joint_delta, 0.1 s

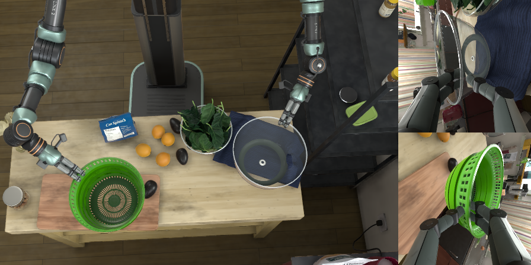R joints 38 16 65 60 -81 -63, 692 -213 1154, 40 67 -62, 33 53 78, 0, tips 0 -8 144, 12 8 147, -12 8 147. L joints -33 69 84 -13 31 69, 466 499 1069, 78 -43 -46, -42 19 -89, 3, tips 0 11 142, 12 -8 146, -12 -8 146. Torso joints 930. Camera 1072 193 2655, -33 0 -94, -1 100 0

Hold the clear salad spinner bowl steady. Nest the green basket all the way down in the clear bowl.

R540484514506455519501t500525485i500478489m500479489 L475486602611344430497t500480490i500520489m500520489
